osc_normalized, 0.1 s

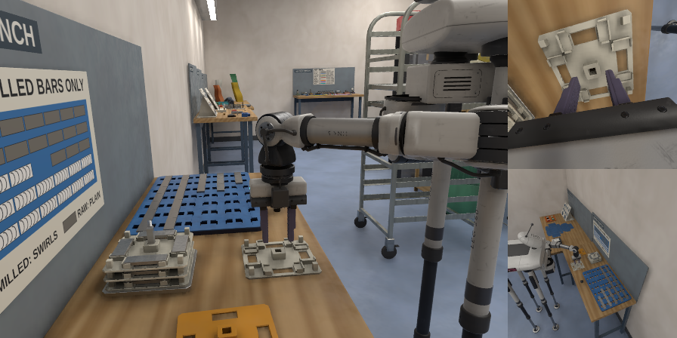R 540 218 53, 0 0 -100, -97 -25 0, 42. Base. Camera 462 926 377, 17 -95 -24, -99 -17 -3

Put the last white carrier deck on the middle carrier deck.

[-0.002, -0.001, -0.063, 0.000, -0.002, 0.015, 0.23, 0.000, 0.000, 0.000]
